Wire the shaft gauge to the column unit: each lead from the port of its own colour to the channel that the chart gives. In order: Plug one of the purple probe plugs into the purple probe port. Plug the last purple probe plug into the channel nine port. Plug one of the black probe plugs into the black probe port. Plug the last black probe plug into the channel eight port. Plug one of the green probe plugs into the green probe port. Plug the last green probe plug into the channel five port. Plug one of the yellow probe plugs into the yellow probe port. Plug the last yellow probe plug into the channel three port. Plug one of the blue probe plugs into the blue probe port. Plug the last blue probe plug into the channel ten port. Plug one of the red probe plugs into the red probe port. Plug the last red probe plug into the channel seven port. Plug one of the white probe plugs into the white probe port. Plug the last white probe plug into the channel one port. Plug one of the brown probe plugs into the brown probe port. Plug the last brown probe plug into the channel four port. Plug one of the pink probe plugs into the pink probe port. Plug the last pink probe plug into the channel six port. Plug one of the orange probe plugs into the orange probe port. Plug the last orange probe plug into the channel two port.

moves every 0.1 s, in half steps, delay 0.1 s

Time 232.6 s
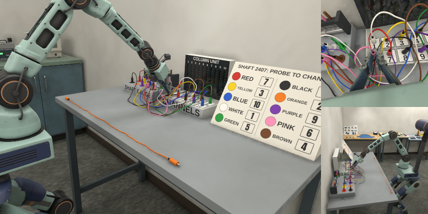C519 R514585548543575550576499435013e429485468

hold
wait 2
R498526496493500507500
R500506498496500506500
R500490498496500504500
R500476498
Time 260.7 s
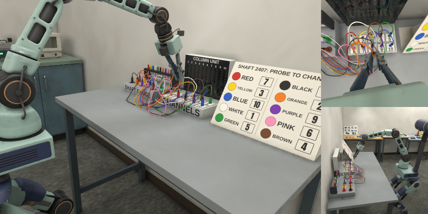C519 R524560523538587530575489435013e421479463

R539532609531518488500
R536552607521512494500
R526572574510506497500
R513580537
R505562512
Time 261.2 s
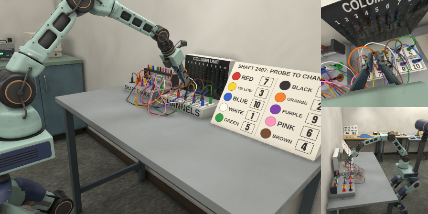C519 R533574548548577542566500425013e430491475

R500538502
R498516500
hold
hold
hold
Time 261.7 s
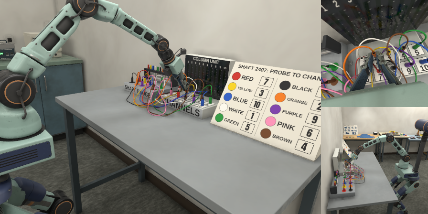C519 R533579549548577542566500425013e432492476

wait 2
R500506498
R500510496
R500512498
R500512500
R500514500
